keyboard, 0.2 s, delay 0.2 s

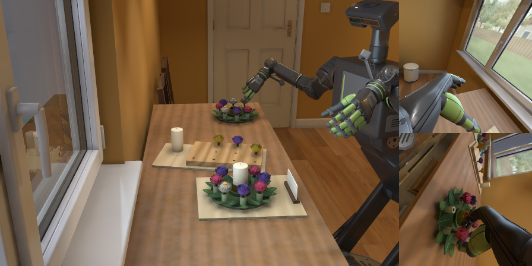R 236 667 2215, -57 79 22, -34 2 -94, 33, tips 15 22 124, 24 69 125, 6 71 126, -10 42 59, -22 40 53. L 345 396 1120, -84 53 7, 12 6 99, 96, tips 15 12 123, 21 -106 124, 4 -106 125, -13 -107 122, -28 -104 102. Base. Camera 1585, 0 36 93, 100 1 0

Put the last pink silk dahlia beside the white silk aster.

R> f1 x15 thumb 0 -1 0
